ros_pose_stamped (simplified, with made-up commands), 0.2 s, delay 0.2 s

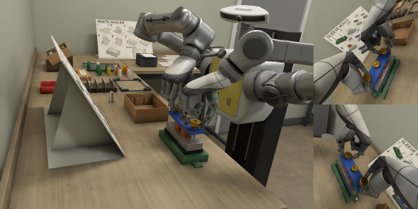R 498 246 113, 0 0 -100, 90 44 0, 15, tips 15 29 134, 16 72 136, 7 47 80, -11 43 71. L 505 360 113, 0 0 -100, -84 55 0, 17, tips 15 -27 134, 17 -73 136, 7 -47 80, -11 -44 72. Base. Camera 882 892 388, -41 -84 -35, -91 41 8
right_pose: {position: {x: 0.4979, y: 0.2464, z: 0.1130}, orientation: {x: 0.528, y: 0.849, z: 0.001, w: 0.000}}
right_gripper: {position: 0.0145}
right_thumb: {thumb_x: 0.0149, thumb_y: 0.0287, thumb_z: 0.1344}
right_index: {index_x: 0.0164, index_y: 0.0719, index_z: 0.1357}
right_middle: {middle_x: 0.0067, middle_y: 0.0469, middle_z: 0.0805}
right_ring: {ring_x: -0.0110, ring_y: 0.0431, ring_z: 0.0714}
left_pose: {position: {x: 0.5050, y: 0.3603, z: 0.1126}, orientation: {x: 0.474, y: -0.880, z: 0.000, w: 0.000}}
left_gripper: {position: 0.0169}
left_thumb: {thumb_x: 0.0147, thumb_y: -0.0268, thumb_z: 0.1342}
left_index: {index_x: 0.0166, index_y: -0.0729, index_z: 0.1355}
left_middle: {middle_x: 0.0068, middle_y: -0.0469, middle_z: 0.0804}
left_ring: {ring_x: -0.0108, ring_y: -0.0435, ring_z: 0.0717}
base: {forward: 0.0000, left: 0.0000, turn_left: 0.000}

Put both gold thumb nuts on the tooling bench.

right_pose: {position: {x: 0.4975, y: 0.2464, z: 0.1132}, orientation: {x: 0.528, y: 0.849, z: 0.001, w: 0.000}}
right_gripper: {position: 0.0000}
right_thumb: {thumb_x: 0.0155, thumb_y: 0.0370, thumb_z: 0.1321}
right_index: {index_x: 0.0178, index_y: 0.0627, index_z: 0.1336}
right_middle: {middle_x: 0.0067, middle_y: 0.0469, middle_z: 0.0780}
right_ring: {ring_x: -0.0110, ring_y: 0.0431, ring_z: 0.0694}
left_gripper: {position: 0.0117}
left_thumb: {thumb_x: 0.0153, thumb_y: -0.0293, thumb_z: 0.1342}
left_index: {index_x: 0.0166, index_y: -0.0662, index_z: 0.1352}
left_middle: {middle_x: 0.0067, middle_y: -0.0472, middle_z: 0.0809}
left_ring: {ring_x: -0.0106, ring_y: -0.0435, ring_z: 0.0720}
base: {forward: 0.0001, left: 0.0001, turn_left: 0.000}
